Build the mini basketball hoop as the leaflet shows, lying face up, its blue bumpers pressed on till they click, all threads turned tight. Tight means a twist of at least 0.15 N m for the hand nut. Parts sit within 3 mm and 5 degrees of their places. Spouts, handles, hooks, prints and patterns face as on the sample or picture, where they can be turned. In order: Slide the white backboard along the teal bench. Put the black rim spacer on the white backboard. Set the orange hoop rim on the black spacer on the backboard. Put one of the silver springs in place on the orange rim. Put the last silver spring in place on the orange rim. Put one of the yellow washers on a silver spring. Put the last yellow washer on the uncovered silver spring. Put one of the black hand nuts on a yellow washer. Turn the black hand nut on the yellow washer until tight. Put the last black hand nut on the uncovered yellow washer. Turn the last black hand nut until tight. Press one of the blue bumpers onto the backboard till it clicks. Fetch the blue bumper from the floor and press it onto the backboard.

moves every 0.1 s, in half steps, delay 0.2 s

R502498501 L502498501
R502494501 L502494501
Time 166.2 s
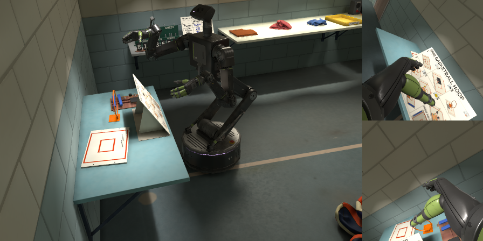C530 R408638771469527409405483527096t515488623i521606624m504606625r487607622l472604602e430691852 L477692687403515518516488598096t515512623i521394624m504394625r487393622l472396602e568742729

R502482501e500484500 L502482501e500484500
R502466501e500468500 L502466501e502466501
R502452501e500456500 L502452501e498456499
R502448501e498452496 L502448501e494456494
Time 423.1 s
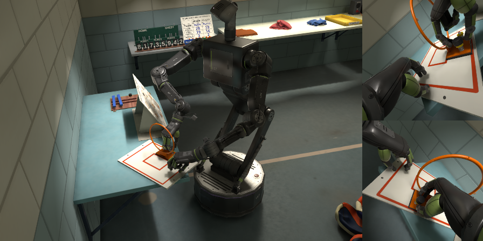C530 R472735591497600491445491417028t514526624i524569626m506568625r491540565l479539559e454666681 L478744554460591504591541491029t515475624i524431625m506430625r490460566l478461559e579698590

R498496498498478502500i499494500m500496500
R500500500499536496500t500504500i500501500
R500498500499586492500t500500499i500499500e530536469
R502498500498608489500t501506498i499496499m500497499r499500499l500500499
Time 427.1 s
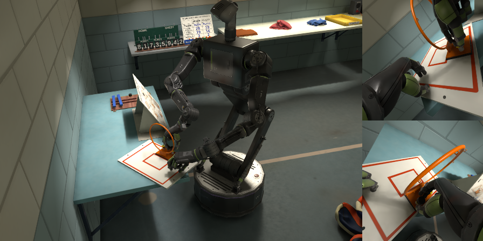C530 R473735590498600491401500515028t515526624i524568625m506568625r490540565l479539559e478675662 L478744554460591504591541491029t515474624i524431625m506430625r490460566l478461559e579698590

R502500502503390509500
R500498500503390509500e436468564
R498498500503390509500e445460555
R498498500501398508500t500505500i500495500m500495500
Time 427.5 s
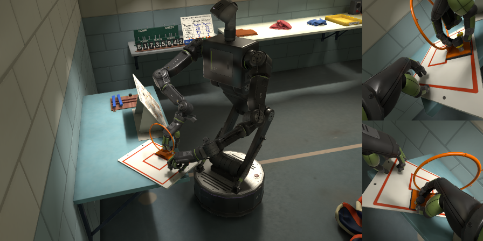C530 R472735591497600492429492430028t515525624i524568625m507568625r490540566l479539559e457669679 L478744554460591504591541491029t514475624i524431625m506430625r490460566l478461559e579698590

R498498500499432506500 Lt499513501
R498498500498478502500i500495500m500495500
R500498500499538494500t500504500i500500499m499500500e510512488 Lt500513501
R502498500500586490500t500504500i500501500
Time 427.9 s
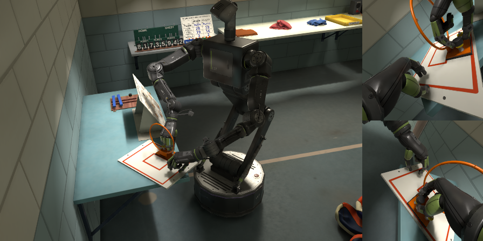C530 R472735590497600491471490405021t515529624i524565626m507565626r490540566l479539559e451663685 L478744554460591504591540491030t514475624i524431625m506430625r490460566l478461559e579698590

R502498500498606489500t500500499i500498500m500498500e547542452
R502498500497612491500t500505498i499494499m500495498r500500499l500500499
R500498498497612491500t501511496i499490497m500492497r500500497l501500498e571532431
R502500500498612489500t502517495i499491497m500492497l501500497
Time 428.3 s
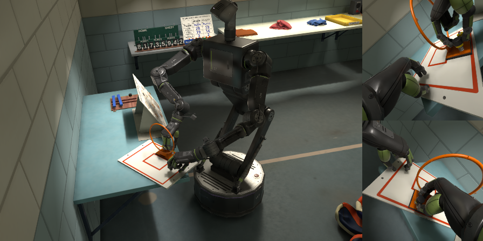C530 R472735591499600491422493438020t515530624i524565626m506564626r490540566l479539559e457669680 L478744554460591504591540491030t515475624i524431625m506430625r490460566l478461559e579698590

R500498500498612489500r500500497
R498498498499606492500t503512497i499495499m500496499e589504433
R498498498501570496500t501504499i499499500m500499499r500500501l500500501 Lt500512502
R498498500500532498500t501499500i500502500m500501500
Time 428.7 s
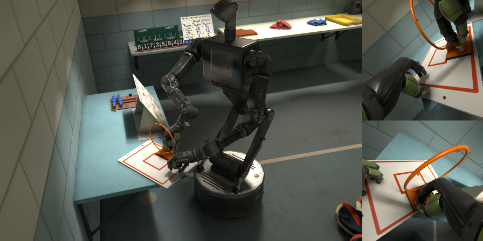C530 R473735591499600491403501523016t513531624i524562625m506562625r490540562l479539556e477675662 L478744554460591504591541491030t515475624i524431625m506430625r490460566l478461559e579698590

R498498502t501496500i500504500m500503500
Ri500504500m500503500
Rm500503500
Ri500502500m500503500r500500501l500500501
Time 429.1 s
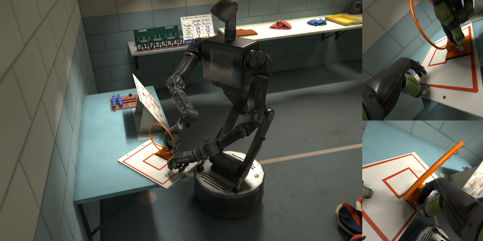C530 R473735591499600491407502537021t513528624i524565625m506564625r490540564l479539557e481675660 L478744554460591504591541491029t515475624i524431625m506430625r490460566l478461559e579698590

R500498500500494500500t501499500e494494501 Lt500513501
R502498500499464504500t501498500i500501500m500502500r500500502l500500502e466494518
R500498502501430506500
R499500506503414509500
